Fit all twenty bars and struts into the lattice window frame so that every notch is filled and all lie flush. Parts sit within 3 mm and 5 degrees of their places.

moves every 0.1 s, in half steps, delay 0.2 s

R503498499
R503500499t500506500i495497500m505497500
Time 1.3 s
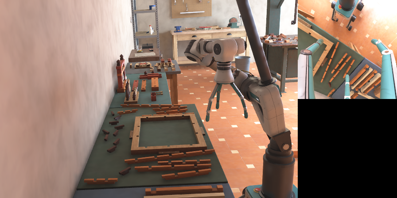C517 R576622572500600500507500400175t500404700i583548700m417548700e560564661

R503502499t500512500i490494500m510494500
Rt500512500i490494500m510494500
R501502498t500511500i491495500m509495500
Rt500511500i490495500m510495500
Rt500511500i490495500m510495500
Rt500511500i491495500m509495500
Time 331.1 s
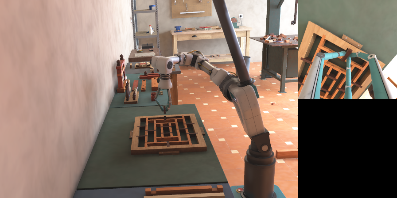C517 R516659704495600507600505499006t500488698i503508696m496508697e575594768

R502500611e557546529
R503508609502500496500e554544525
R502518598e548540520
R501540572501500498500
R503558542
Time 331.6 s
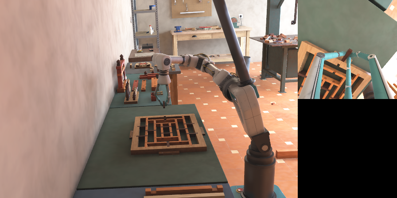C517 R516659729498600506600502499006t500488698i503508696m496508697e589605776

R502564519
R502558505
R503544499
R502532496
hold
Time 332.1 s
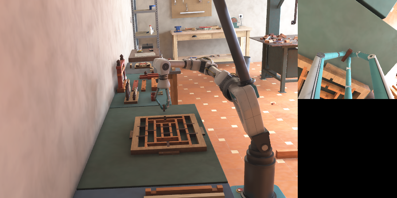C517 R516671737499600507600501499006t500488698i503508696m496508697e593610778

hold
hold
Rt500516494i485487492m515487492
Rt500506498i495495498m505496498
Rt500499500i501500500m499500500
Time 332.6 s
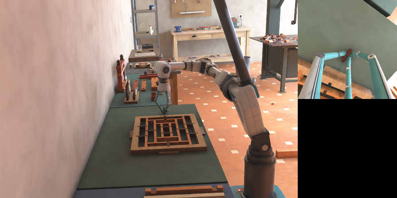C517 R516674737498600507600502499006t500489698i504508697m496508696e593610778

Rt500499500i501501500m499501500
Rt500499500i501501500m499501500
Rt500498500i501501500m498501500
Rt500494500i506502500m494502500
Rt500491500i510502501m490502501
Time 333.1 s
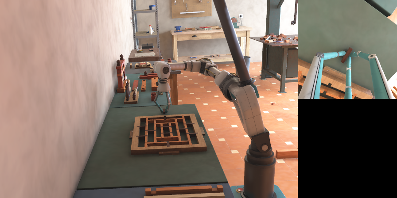C517 R516674737499600507600502499012t500486698i506510697m494509697e593610778

Rt500494501i511502502m490502502
Ri508501502m492501502
hold
hold
R504496497i501500500
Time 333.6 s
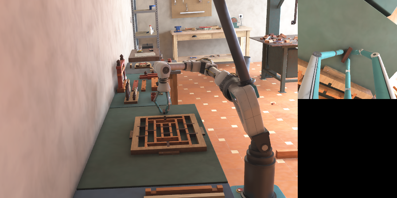C517 R516674737499600507600502499030t500478699i517512699m483512699e593610778

R505494498m499500500
R505492498496498500500t500499500i501500500
R503492499492498498500
R500492500489500499500
R500492500490500497500
hold
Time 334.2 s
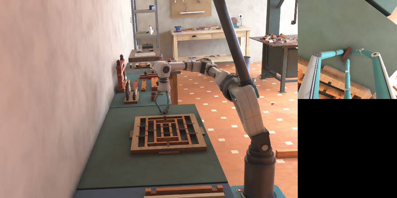C517 R516673737499600504600501500033t500477699i519512699m481512699e594611778

hold
hold
Rt500503500i498498500m502499500
Rt500508500i493496500m506496500
Rt500512500i490494500m509494500
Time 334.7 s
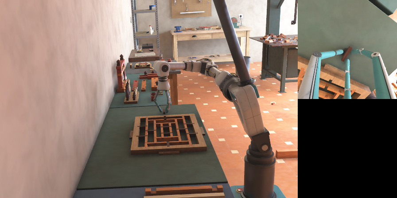C517 R516673737500600500600500500032t500477699i519511699m481512699e594611778

Rt500511500i491495500m510494500
Rt500505498i494496498m506496498
Rt500512494i486490493m514491493
Rt500521490i477484487m522485488
Rt500522491i477485488m522485488
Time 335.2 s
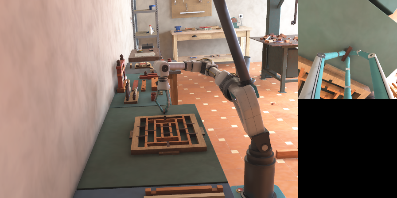C517 R516673737500600500600500500011t500486699i508507698m492507698e594611778

Rt500523492i479484489m520485490
Rt500522492i480484489
R501494498
R501482498
R502462496
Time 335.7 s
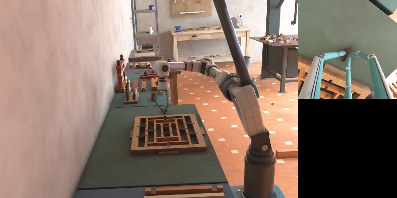C517 R516673737500600501600500500006t500487698i504506697m496506696e594611778

R503440490499500502500
R504426479
R501430449
R500442417501500503500e462454483
R500464390
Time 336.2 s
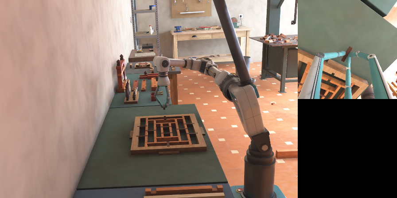C517 R516662734499600500600501499006t500487698i504506697m496506696e592608777

R502480377501500503500
R503494376
R502504382498500504500
R503512398498500504500
R502520418e462476478
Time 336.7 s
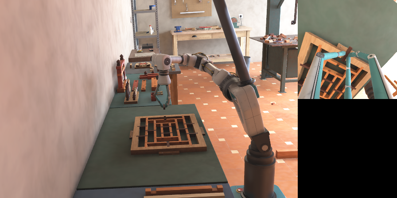C517 R516658713498600501600502500006t500487698i504506697m496506696e583600773

R502526443e471490485
R502528465e484498492
R502520483
hold
R502500496499500502500
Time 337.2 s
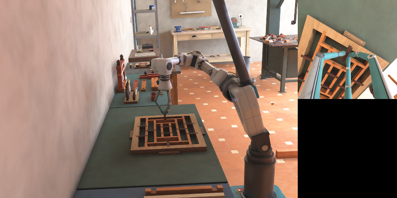C517 R516663699496600500600504499006t500487698i504506697m496506696e574595768

hold
hold
hold
R499506497509500500500
R498514495518500500500
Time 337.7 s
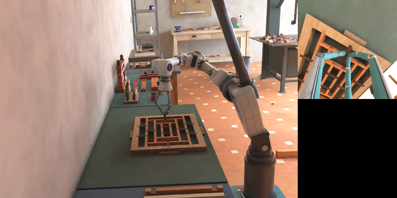C517 R516664698496600500600504499006t500487698i504506697m496506696e574595768

R498518495518500500500
R499514493
R500508496504502500500
R503504495
R501504494
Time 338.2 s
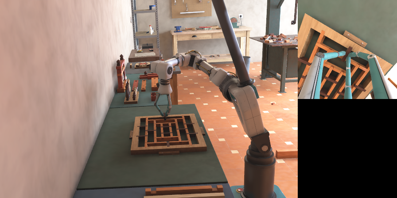C517 R515667698496600509600504500006t500487698i504506697m496506696e569593765

R502506496
R503508499
R504510502
R505508503498500499500
R505508503
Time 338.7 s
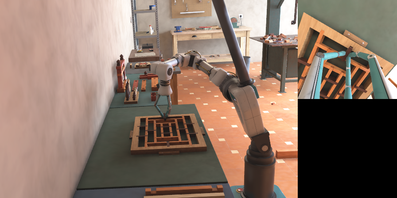C517 R515668698496600509600504499006t500487698i504506696m496506696e569593765

R507508504
R510508503
R508508502498504499500
R506510501496506500500
R501504498493504501500
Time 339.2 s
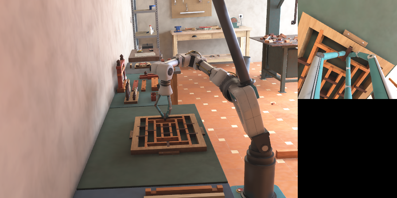C517 R516669698496600508600504499006t500487698i504506696m496506696e570594766

R499500497496496500500
R497498496498490499500
R496498498498488499500
R498498499496492500500
R499500502493500501500
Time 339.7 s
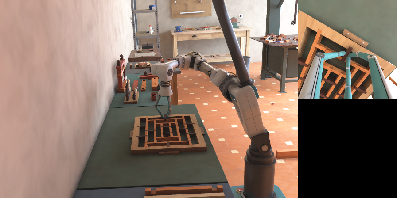C517 R516670698496600505600504500006t500487698i504507696m496507696e571595767

R502504501493504501500
R502508501495506502500
hold
R502506501
hold
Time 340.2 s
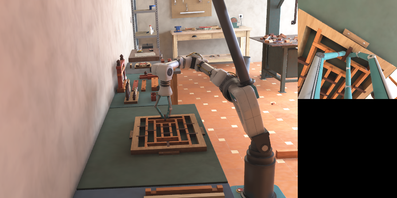C517 R516671698496600501600504500006t500488698i503507696m496507697e573598768

hold
R502496501
R502486501
R502474501
R503466499e504490497
R501462498e505484498
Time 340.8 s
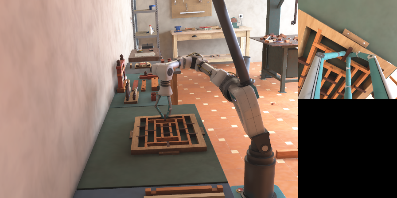C517 R516670698496600501600504500006t500488698i503507696m496507697e573598769

R502466496
R502476496
hold
R501494498
hold
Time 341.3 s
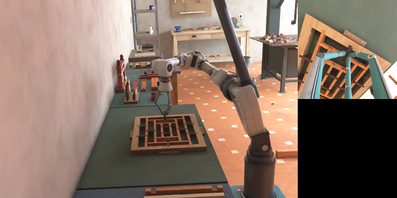C517 R516664698496600501600504499006t500487698i503507696m496507697e574595768

hold
hold
R502482505
R502468514
R501466541
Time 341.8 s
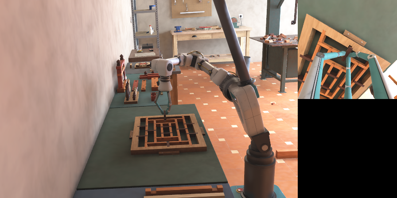C517 R516663699496600501600504499006t500487698i503507696m496507697e574595768

R504474567501500498500
R503486591
R502494602499500497500
R503496609
R503498609502500496500
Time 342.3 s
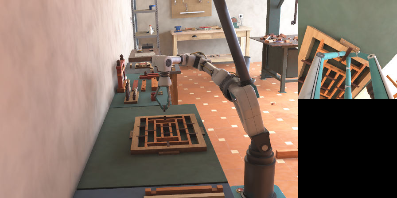C517 R516659713496600500600504499006t500487698i503507696m496507697e582600773

R502506606502500496500
R503516596
R502538571
R502554544
R502560519
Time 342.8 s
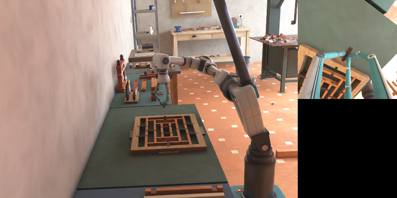C517 R516661734499600500600501499006t500487698i504507696m496507697e592608777

R502554505
R503540499
R502528496
R502516496
hold
